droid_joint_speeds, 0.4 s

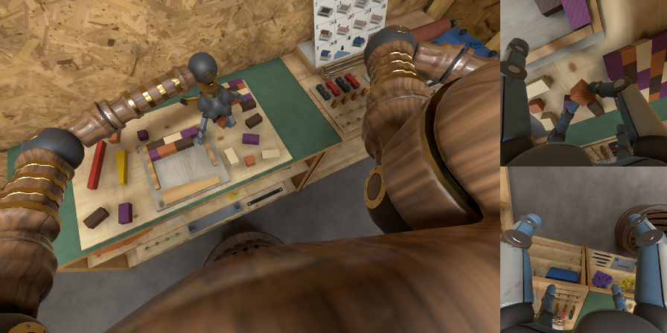R joints 34 74 90 119 104 97 -35, 70 -747 228, 0 0 -100, 46 89 0, 195, tips 0 -110 179, 109 0 179, 0 109 179, -109 0 179. L joints 15 64 -88 93 62 -85 -77, 634 -123 114, 7 -12 -99, 89 45 1, 30, tips 0 26 178, 127 0 171, 0 -24 178, -127 0 171. Torso joints 430. Base. Camera 93 -27 836, 39 -15 -91, -37 -93 0

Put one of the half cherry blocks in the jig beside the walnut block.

[0.01, 0.00, 0.00, -0.01, 0.00, 0.00, 0.01, 0.00, 0.000, 0.000, 0.000, 0.000, 0.000, 0.000, 0.000, 0.000, 0.000, 0.000, 0.000, 0.000, 0.59, 0.03, -0.26, 0.44, 0.11, 0.05, -0.89, 0.92, 0.000, 0.000, 0.000, -0.012, 0.000, 0.007, 0.000, 0.000, 0.000, 0.014, 0.000, 0.007, -0.002, 0.000, 0.000, 0.000]
